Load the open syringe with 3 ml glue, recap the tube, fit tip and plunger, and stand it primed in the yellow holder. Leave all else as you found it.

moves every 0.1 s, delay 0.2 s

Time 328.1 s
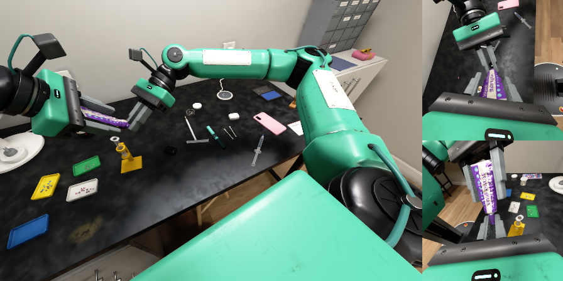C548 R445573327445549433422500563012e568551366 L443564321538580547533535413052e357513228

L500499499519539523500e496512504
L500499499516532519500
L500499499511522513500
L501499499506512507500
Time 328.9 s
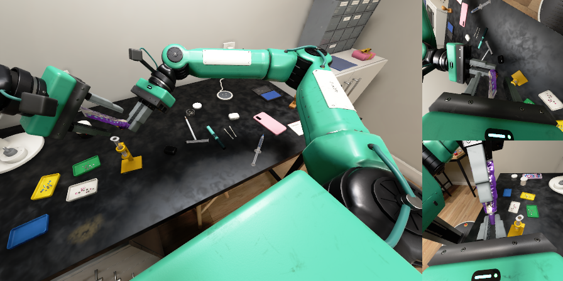C548 R445573327445549433422500563012e568550366 L443563321538580547450560438052e355521230

hold
L500499499
hold
hold
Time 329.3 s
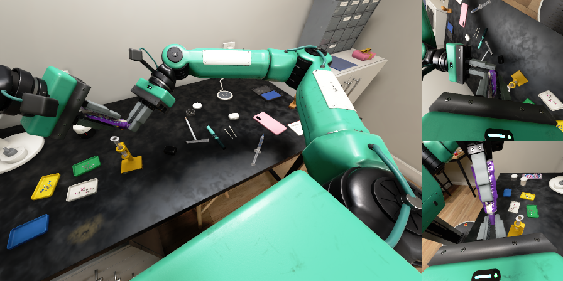C548 R445573327445549433422500563012e568550366 L443564321539580547449560438020e355521231

L500499499500500500497
L500499499500500500496
hold
L501499499500500500497
hold
L501499499500500500496
L501499499500499499509
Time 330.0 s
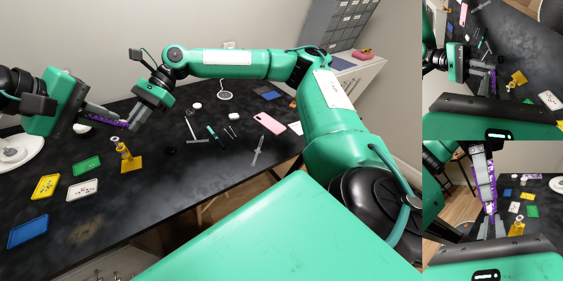C548 R445573327445549433422500563012e568550366 L443564321539580546450560438016e354521230

L501499499496491495500
L500499499491482489500e502494499
L501499499486472483500
L501499499482463478500
L501499499481460476500e505488497
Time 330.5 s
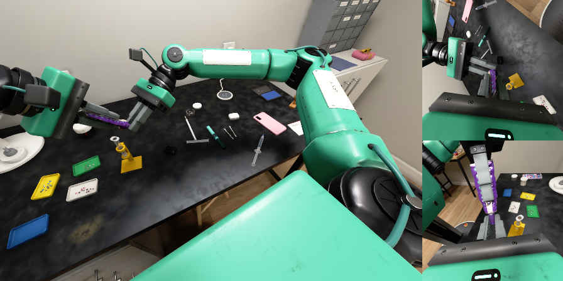C548 R445573327445549433422500563012e568551366 L443564321539580546464559428016e355519230

L501499499481459476500
L501499499480459475500e506487497
L501499499480459475500
L500499499480459475500e507486497
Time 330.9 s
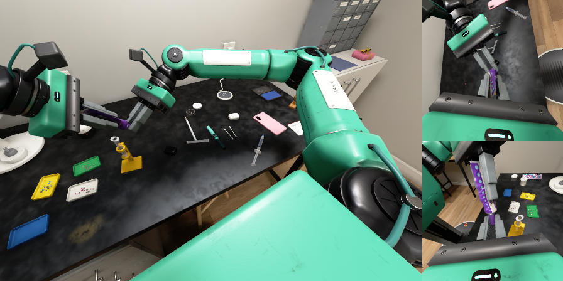C548 R446573327445549432422500563012e568551366 L443564321538580547531537412016e357514228

L500499499480460475500
L501499499480459475500e508485496
L501499499480459475500
L501498499480459475500e511482496
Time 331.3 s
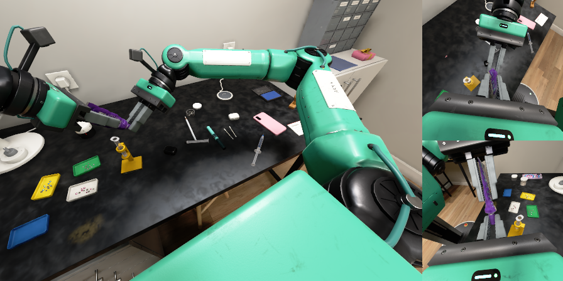C548 R445573327445549433422500563012e568551366 L443564321538580547584491446016e360508226

L501499499480459475500
L501499499480459475500
L501499499480459475500e515480496
L501499499480459475500
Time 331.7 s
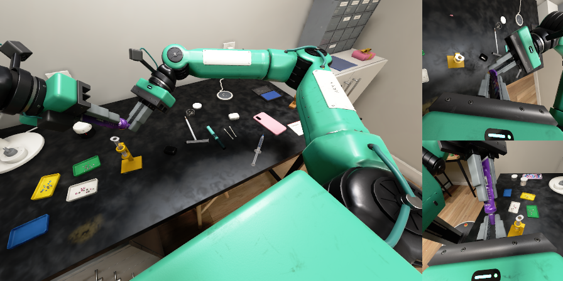C548 R446573327445549432422500563012e568551366 L443564321538580546586451513016e365500224

L501498499481460476500
L501498499485468481500e506493500
L501499499489478486500e498502502
L499499499494488492500e495506502
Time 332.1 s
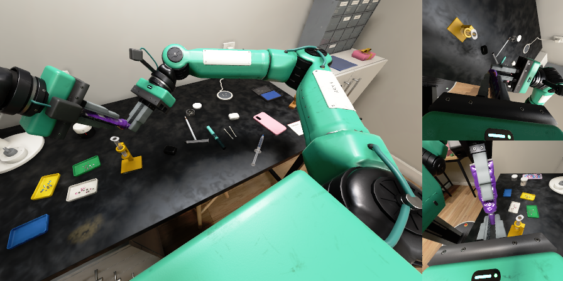C548 R445573327445549432422500563012e568551366 L443563321538580546531442575016e372490222

L499498498e494507501
L499496497e495506500
L499496497e497504499
L500497498e498502500
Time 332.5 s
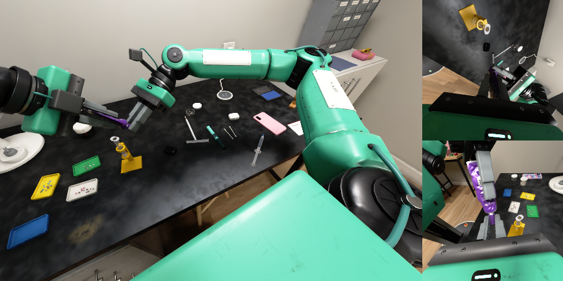C548 R445573327445549433422500563012e568550366 L442563320539580546513446583016e370492221

Le499501501
hold
hold
L499496497
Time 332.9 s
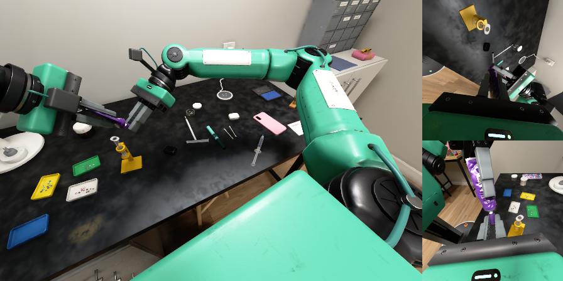C548 R445573327445549433422500563012e568550366 L442562320539580546513446583016e370492221

L497493495
L495488492
L492486492499500502500
L489490499495502507500
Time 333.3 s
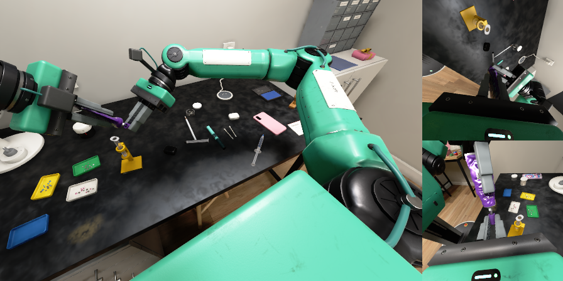C548 R445573327445549433422500563012e568550366 L441560319539580546513446583016e369492219

L486498508490505512500
L483510519483508518500
L481520526479510522500e530491560
L482528527479511522500e535495564
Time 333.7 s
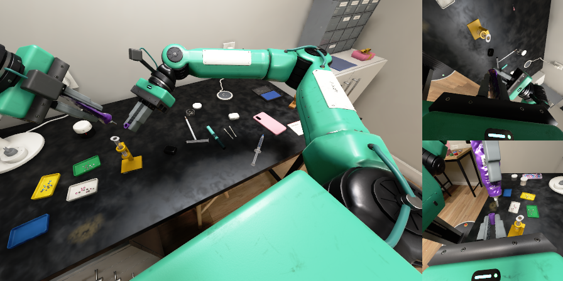C548 R445573327445550433422500563012e568550366 L435558320529589535524457587016e370492221

L483531523481510520500e532502560
L488525514487507513500e522506543
L493517506494504507500
L497508500
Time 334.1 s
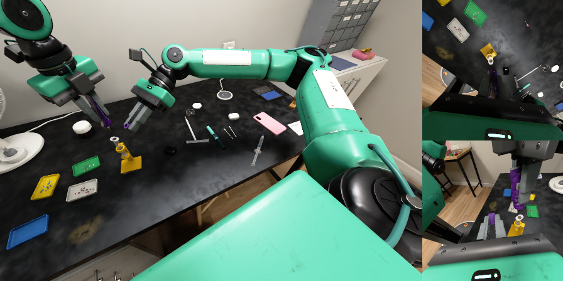C548 R445573326445549433422500563012e568551365 L427570331504600503546495589016e383490246

L499501499500500501500
L500499499
hold
hold
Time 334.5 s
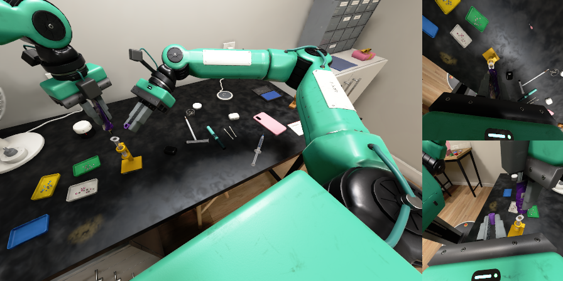C548 R445573326445549433422500563012e568551366 L426573332500600500547500588016e386491252

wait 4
L499499498
hold
hold
hold
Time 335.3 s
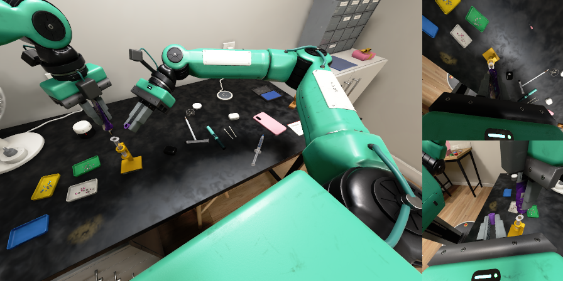C548 R445573326445549433422500563012e568551365 L426573332500600500547500588016e386491252

L499501499500500499500
L498503499500500497500
L497506498500500495500
L497508497500500495500
L498508498500500496500
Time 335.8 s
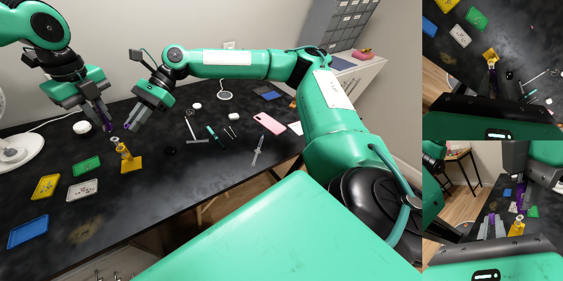C548 R445573326445549433422500563012e568551366 L426574332502600500547499588016e385492251

L499506499e491512503
L500504499500500499500e491513504
L500504498e493511504
Le496507503
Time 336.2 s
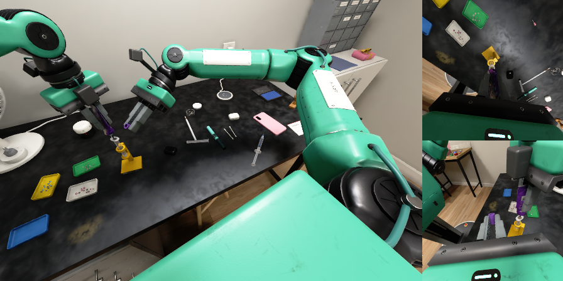C548 R445573326445549433422500563012e568550366 L425577332507600500547497588016e380497251

hold
L500499499
hold
L500499499500500500507
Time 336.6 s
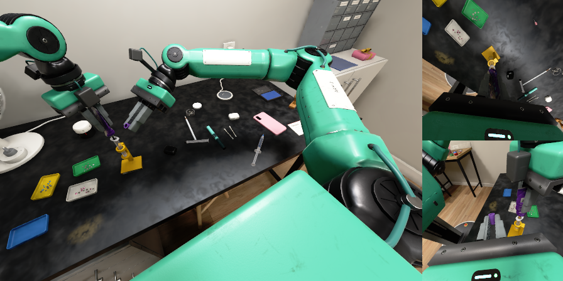C548 R445573326445549433422500563012e568550366 L425578332508600500547496588016e378499252

hold
hold
hold
hold
hold
hold
hold
hold
L500499499500500500507
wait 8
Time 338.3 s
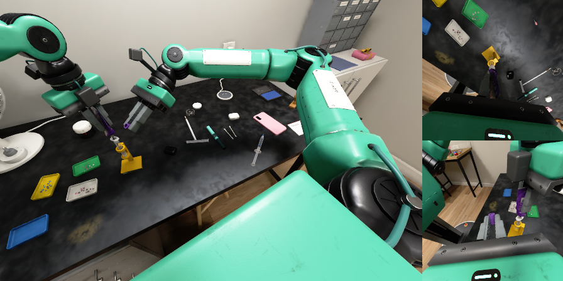C548 R445573326445549433422500563012e568550366 L425578332508600500547497588014e378499252

hold
hold
L500499499500500500507
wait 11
L500499498500500500507
hold
hold
hold
hold
hold
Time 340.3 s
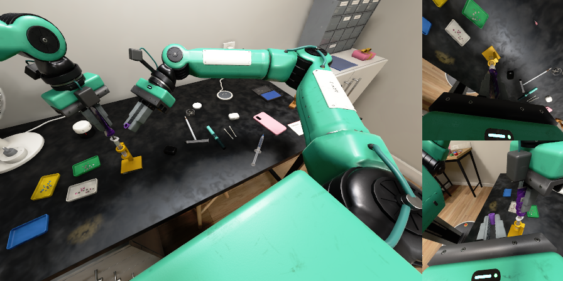C548 R445573326445549433422500563012e568550366 L425578331508600499547497588013e378499252

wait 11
L500499499500500500507
hold
hold
hold
hold
L500500499501500500509
hold
hold
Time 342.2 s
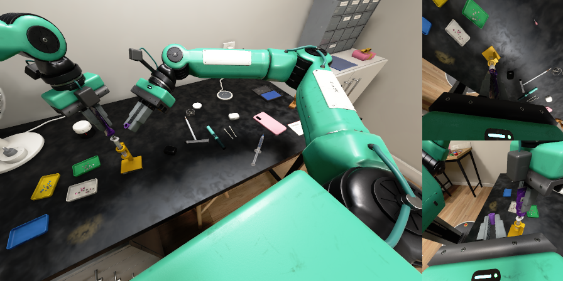C548 R445573326445549433422500563012e568550366 L425578332508600499547497588012e378499252

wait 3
L500495499
L501490498
L503483496502500498500
L505476493506501495500
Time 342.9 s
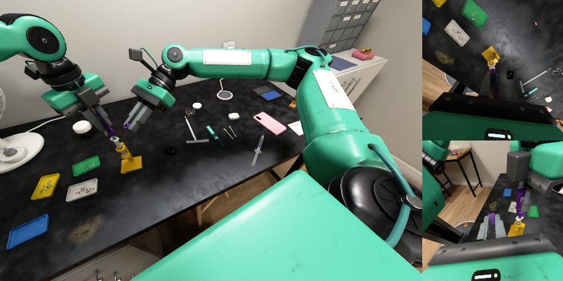C548 R445573326445549433422500563012e568550365 L425577332508600500547496588012e378499251

L511470486513502490500e481498467
L516467478519503484500e471503453
L519469474523503481500
L520474474524503481500
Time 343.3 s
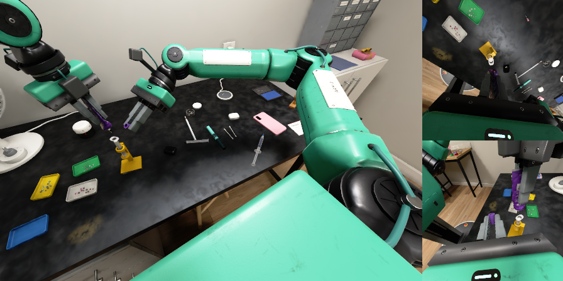C548 R445573326445549433422500563012e568550365 L428568328516598510548483586012e374497242

L519484480521502484500
L518492486516502487500
L513499494509502493500
L507503499504500497500
